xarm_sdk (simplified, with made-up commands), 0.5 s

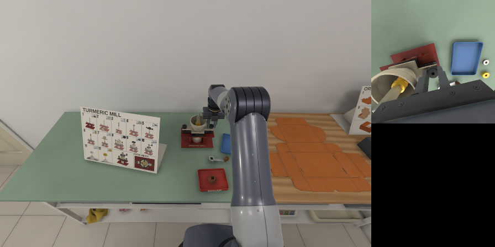R 652 85 133, 1 0 -100, 12 -99 0, 24. Base. Camera 21 163 781, 70 7 -71, 11 -99 0
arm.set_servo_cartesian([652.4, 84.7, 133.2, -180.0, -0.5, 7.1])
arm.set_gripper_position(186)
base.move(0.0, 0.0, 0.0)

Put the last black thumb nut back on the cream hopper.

arm.set_servo_cartesian([653.4, 84.7, 132.3, -179.5, 0.1, -61.0])
arm.set_gripper_position(82)
base.move(0.1, 0.1, 0.0)
